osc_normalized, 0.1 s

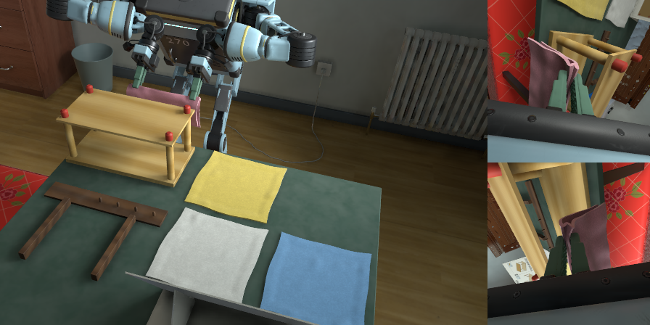R 497 -55 153, 75 -2 -66, -66 1 -75, 8. L 499 144 152, 74 0 -67, 67 -2 74, 8. Base. Camera 1726 567 981, -75 -15 -65, -25 97 7

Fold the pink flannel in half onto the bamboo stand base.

[0.017, -0.027, -0.015, -0.003, -0.087, -0.001, 0.88, 0.024, -0.025, -0.012, -0.007, -0.091, -0.013, 0.89, 0.000, 0.000, 0.000]
